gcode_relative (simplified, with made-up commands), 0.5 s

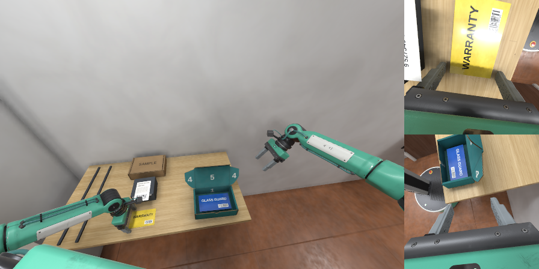R 639 -205 241, -22 53 -82, 96 26 -9, 72. L 351 417 13, 3 -8 -100, -96 -29 0, 96. Base. Head 10 39. Camera 139 15 796, 76 13 -63, 17 -99 0

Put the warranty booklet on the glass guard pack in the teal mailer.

T2 G91 G1 X-0.5 Y0.5 Z6.3 A-0.1 B-0.1 C-0.1 S77.1
